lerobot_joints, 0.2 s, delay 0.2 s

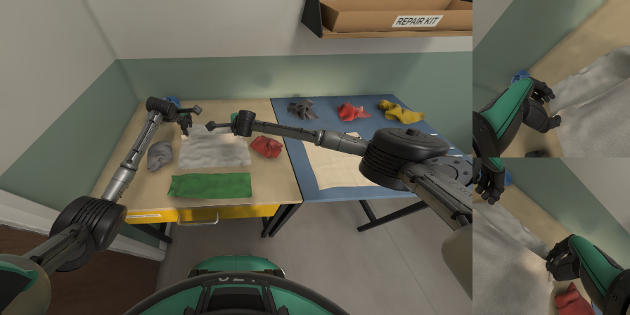R joints 75 21 -89 82 23 -59 75, 618 2 832, 20 2 -98, 98 8 20, 0, tips 16 46 121, 21 59 125, 4 56 124, -13 53 122, -28 56 109. L joints 40 18 -20 79 15 -68 17, 648 213 826, 4 0 -100, -100 -2 -4, 39, tips 15 -20 124, 21 -74 125, 4 -74 125, -13 -74 122, -28 -77 110. Torso joints 255. Base. Head 0 46. Camera 128 0 1300, 61 0 -79, 0 -100 0
{"right_j1.pos": 74.5, "right_j2.pos": 21.0, "right_j3.pos": -89.4, "right_j4.pos": 82.1, "right_j5.pos": 23.1, "right_j6.pos": -59.5, "right_j7.pos": 75.5, "right_grip.pos": 0, "right_thumb_x.pos": 16.4, "right_thumb_y.pos": 45.7, "right_thumb_z.pos": 121.4, "right_index_x.pos": 20.9, "right_index_y.pos": 59.1, "right_index_z.pos": 125.1, "right_middle_x.pos": 3.7, "right_middle_y.pos": 56.1, "right_middle_z.pos": 124.0, "right_ring_x.pos": -12.8, "right_ring_y.pos": 53.0, "right_ring_z.pos": 121.8, "right_little_x.pos": -28.0, "right_little_y.pos": 55.6, "right_little_z.pos": 109.4, "left_j1.pos": 39.8, "left_j2.pos": 17.5, "left_j3.pos": -19.8, "left_j4.pos": 78.7, "left_j5.pos": 14.7, "left_j6.pos": -67.8, "left_j7.pos": 17.4, "left_grip.pos": 41, "left_thumb_x.pos": 14.9, "left_thumb_y.pos": -19.9, "left_thumb_z.pos": 124.0, "left_index_x.pos": 21.4, "left_index_y.pos": -73.8, "left_index_z.pos": 125.4, "left_middle_x.pos": 3.5, "left_middle_y.pos": -74.3, "left_middle_z.pos": 125.3, "left_ring_x.pos": -12.7, "left_ring_y.pos": -74.4, "left_ring_z.pos": 121.8, "left_little_x.pos": -27.7, "left_little_y.pos": -76.5, "left_little_z.pos": 109.6, "t1.pos": 254.9, "forward.pos": 0.0, "left.pos": 0.0, "turn_left.pos": 0.0, "pan.pos": 0.0, "tilt.pos": 46.0}

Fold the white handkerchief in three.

{"right_j1.pos": 74.5, "right_j2.pos": 21.0, "right_j3.pos": -89.4, "right_j4.pos": 82.1, "right_j5.pos": 23.1, "right_j6.pos": -59.5, "right_j7.pos": 75.4, "right_grip.pos": 0, "right_thumb_x.pos": 18.4, "right_thumb_y.pos": 66.5, "right_thumb_z.pos": 110.5, "right_index_x.pos": 20.0, "right_index_y.pos": 42.6, "right_index_z.pos": 118.6, "right_middle_x.pos": 4.2, "right_middle_y.pos": 50.9, "right_middle_z.pos": 121.4, "right_ring_x.pos": -12.8, "right_ring_y.pos": 53.4, "right_ring_z.pos": 121.8, "right_little_x.pos": -27.9, "right_little_y.pos": 56.4, "right_little_z.pos": 109.4, "left_j1.pos": 40.2, "left_j2.pos": 16.8, "left_j3.pos": -20.2, "left_j4.pos": 75.3, "left_j5.pos": 14.7, "left_j6.pos": -65.7, "left_j7.pos": 16.8, "left_grip.pos": 46, "left_thumb_x.pos": 15.0, "left_thumb_y.pos": -17.0, "left_thumb_z.pos": 124.0, "left_index_x.pos": 21.3, "left_index_y.pos": -75.8, "left_index_z.pos": 125.3, "left_middle_x.pos": 3.6, "left_middle_y.pos": -76.5, "left_middle_z.pos": 125.3, "left_ring_x.pos": -12.7, "left_ring_y.pos": -76.6, "left_ring_z.pos": 121.7, "left_little_x.pos": -27.7, "left_little_y.pos": -78.2, "left_little_z.pos": 109.6, "t1.pos": 254.9, "forward.pos": -0.1, "left.pos": 0.0, "turn_left.pos": 0.0, "pan.pos": 0.0, "tilt.pos": 46.0}
